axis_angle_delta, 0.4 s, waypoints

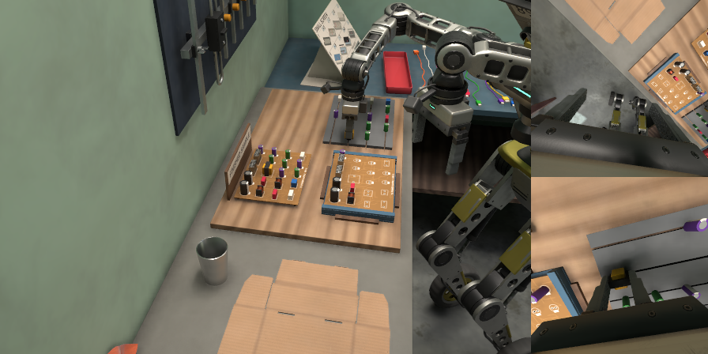R 402 -328 51, 0 0 -100, -52 -85 0, 33. L 490 191 326, 0 0 -100, 0 -100 0, 110. Base. Camera 1054 882 905, -23 -76 -60, -95 32 -3

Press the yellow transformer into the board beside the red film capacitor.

right position: 0.0 0.1 2.0; gripper: 0.0
left position: 0.0 0.0 0.0
base: 0.0 0.0 0.0
